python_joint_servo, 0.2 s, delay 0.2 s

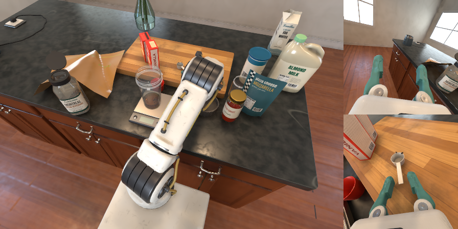R joints 107 53 11 84 -100 -43 -125, 109 -757 58, 66 -55 -51, -64 -77 0, 29. L joints 45 114 103 125 6 -54 59, 546 -22 229, 91 -42 -2, -42 -91 -1, 72. Torso joints 685. Camera -36 -71 663, 18 -55 -82, -95 -32 0
right.servo_j([1.874, 0.924, 0.190, 1.460, -1.754, -0.750, -2.189])
right.gripper.move(0.029)
left.servo_j([0.787, 1.996, 1.793, 2.182, 0.112, -0.939, 1.026])
left.gripper.move(0.072)
torso.move(0.685)

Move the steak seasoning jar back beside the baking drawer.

right.servo_j([1.881, 0.866, 0.176, 1.493, -1.770, -0.773, -2.157])
left.servo_j([0.788, 1.996, 1.792, 2.182, 0.112, -0.939, 1.026])
